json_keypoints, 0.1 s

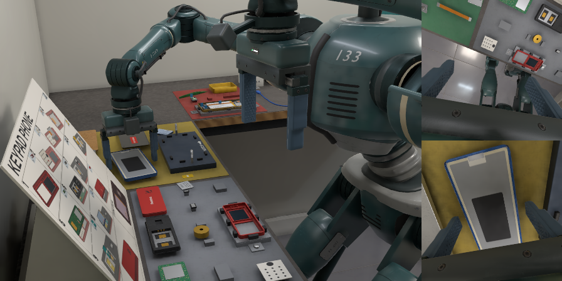R 440 -297 22, 0 1 -100, -100 4 0, 98. L 367 197 248, 0 0 -100, 0 -100 0, 110. Base. Camera 699 734 475, -38 -85 -37, -91 42 -3
{"right": {"points": [440.3, -298.1, 141.8, 499.3, -299.2, 21.8, 381.4, -294.5, 21.8]}, "left": {"points": [366.8, 197.4, 367.9, 366.9, 132.4, 247.9, 366.8, 262.4, 247.9]}, "base": [0.0, 0.0, 0.000]}

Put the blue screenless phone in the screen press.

{"right": {"points": [440.2, -298.1, 142.0, 485.3, -298.6, 22.0, 395.4, -295.0, 22.0]}, "left": {"points": [366.8, 197.4, 368.0, 366.9, 132.4, 248.0, 366.7, 262.4, 248.0]}}
